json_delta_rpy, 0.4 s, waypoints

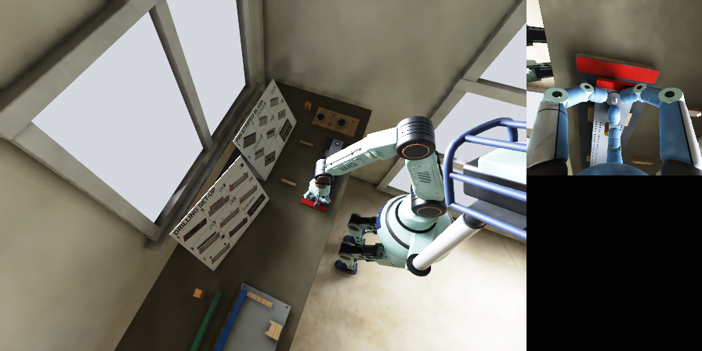R 368 81 46, -2 -1 -100, 94 -33 -1, 21, tips 0 -19 132, 16 8 132, -15 9 132. Base. Camera 343 646 1238, 23 -42 -88, -90 -43 -3

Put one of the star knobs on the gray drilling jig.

{"arm": {"position": {"x": -0.1, "y": 0.0, "z": 5.5}, "rotation": {"roll": 0.0, "pitch": 0.0, "yaw": -0.6}, "grip": 0.21, "thumb": {"thumb_x": 0.0, "thumb_y": -3.7, "thumb_z": 0.0}, "index": {"index_x": 4.2, "index_y": 3.3, "index_z": 0.0}, "middle": {"middle_x": -3.8, "middle_y": 2.1, "middle_z": 0.0}}, "base": {"forward": 0.0, "left": 0.1, "turn_left": 0.0}}
